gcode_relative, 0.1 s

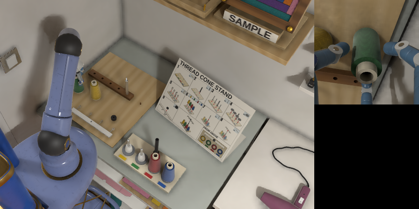R 443 301 89, 0 1 -100, 30 95 1, 56, tips 0 -36 147, 31 18 147, -31 18 146. Base. Camera -275 -647 1439, 50 32 -80, 59 -81 4

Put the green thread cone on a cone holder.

G91 G1 X0.0 Y0.0 Z0.0 A0.0 B0.0 C0.0 S52.6
M100 (thumb) 0.0 3.1 0.0
M100 (index) -1.6 -0.9 0.1
M100 (middle) 2.4 -1.3 0.1
